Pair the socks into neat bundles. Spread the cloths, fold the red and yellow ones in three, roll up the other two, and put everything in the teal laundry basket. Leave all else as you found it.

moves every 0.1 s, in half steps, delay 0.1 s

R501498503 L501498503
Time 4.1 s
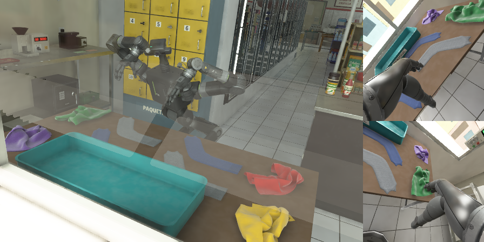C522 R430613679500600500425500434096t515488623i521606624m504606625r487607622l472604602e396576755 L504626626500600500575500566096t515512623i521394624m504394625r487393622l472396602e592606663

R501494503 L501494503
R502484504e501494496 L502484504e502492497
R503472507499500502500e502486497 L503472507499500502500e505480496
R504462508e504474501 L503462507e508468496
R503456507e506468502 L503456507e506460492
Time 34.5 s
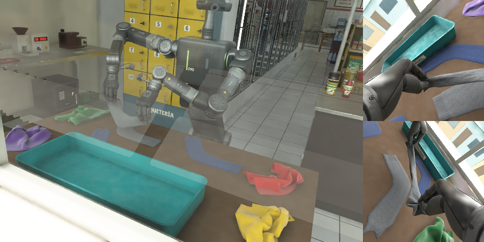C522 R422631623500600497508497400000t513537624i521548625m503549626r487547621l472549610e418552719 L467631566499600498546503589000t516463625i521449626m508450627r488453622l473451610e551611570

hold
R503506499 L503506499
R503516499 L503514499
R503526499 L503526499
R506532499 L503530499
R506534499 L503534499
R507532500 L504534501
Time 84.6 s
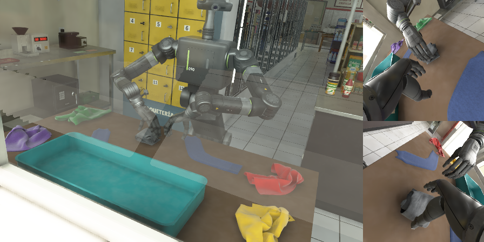C522 R474656584502600499587497451096t515488623i521606624m504606625r487607621l472604602e424612666 L508643555495600502590505457050t515486624i521421625m504421625r487420622l472418609e606600556

R502518501
R502512501
hold
R501500503
hold
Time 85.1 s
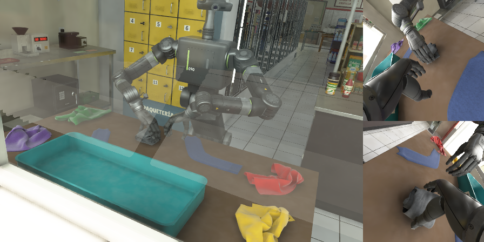C522 R474661584502600498587497451096t515488623i521606624m504606625r487607621l472604602e425614666 L508643555495600502590505457050t515486624i521421625m504421625r487420622l472418609e606600556

hold
hold
R500502500
R500506500
R502508501
R502508501
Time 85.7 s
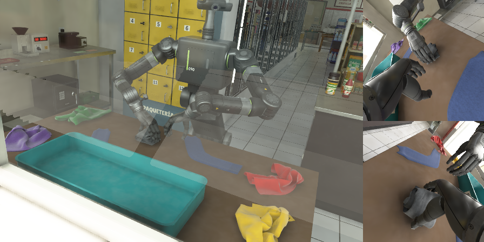C522 R474662584502600498587497451096t515488623i521606624m504606625r487607621l472604602e425614666 L508643555495600502590505457050t515486624i521421625m504421625r487420622l472418609e606600556

R502510501
R501508503
R499504502
hold
hold
R501498503t499500500
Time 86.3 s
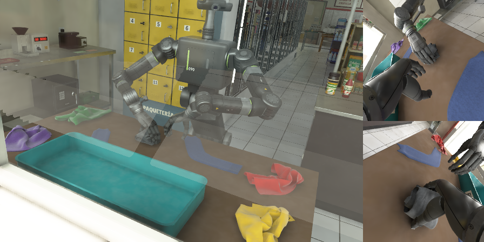C522 R474664584502600498587497451096t516488623i521606624m504606625r487607621l472604602e426615667 L508643555495600502590505457050t515486624i521421625m504421625r487420622l472418609e606600556

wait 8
Rt500504501i500491501m500495500r500494500l500497502
Rt500510501i500485501m500489500r500489500l501493504
Rt500511501i500486501m500488500r500487500l501492504
Rt500514501i500488500m500488500r500487500l501491504
Rt500515501i500488500m500488500r500487500l500491503
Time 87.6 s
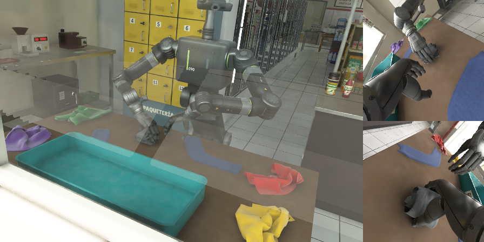C522 R474664584502600498587497451085t515494624i521592625m504596625r487596621l472598606e425615667 L508643555495600502590505457050t515486624i521421625m504421625r487420622l472418609e606600556

Rt500514500i500489500m500488500r500487500l500492502
Rt500513500i500488500m500488500r500488500l500490501
Rt500513500i500490500m500488500r500488500l500487500
Rt500513500i500495500m500490500r500495500l500487500
Rt500513500i500496500m500495500r500495500l500495500
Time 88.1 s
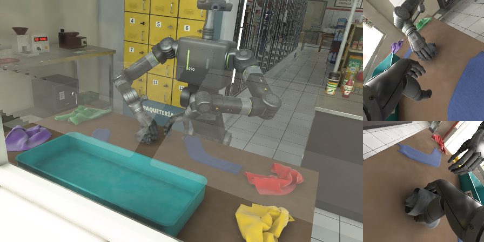C522 R474663584502600498587498451054t515507624i521574626m504577625r487577621l473581609e425615667 L508643555495600502590505457050t515486624i521421625m504421625r487420622l472418609e606600556

Rt501512500i500498500m500497500l500497500
Rt501506500i500496500r500494500l500495500
Rt502519497i499488498m500493499r500492500l500492500
Rt503533491i499481495m500489497r500492500l500492500
Rt503531491i499482495m500489497r500493500l500494500
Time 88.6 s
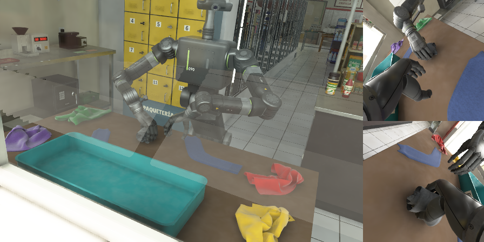C522 R474663584502600498587498451035t515519624i521567625m504570625r487568622l472570609e425615667 L508643555495600502590505457050t515486624i521421625m504421625r487420622l472418609e606600556

Rt501515496i500490498m500492499r500493500l500493500
Rt500502500i500494499m500496500r500494500l500494500
Rt500497502i500497500m500497501r500494500l500494500
Rt499491503i500500501m500499501r500495500l500495500
Rt499492502r500496500
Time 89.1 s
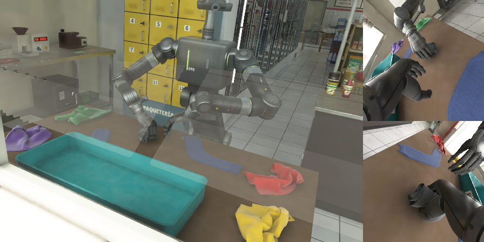C522 R474664584502600498587497451012t516533622i520558624m504560624r487559622l472560609e425615667 L508643555495600502590505457050t515486624i521421625m504421625r487420622l472418609e606600556

Rt499495502m500499501r500496500l501497500
Ri500498500
Rm500498500
Rt500499500i500497500m500498499r500497499l500498500
Ri500497500m500498499l500498500
Rt499500500m500498500l500498500
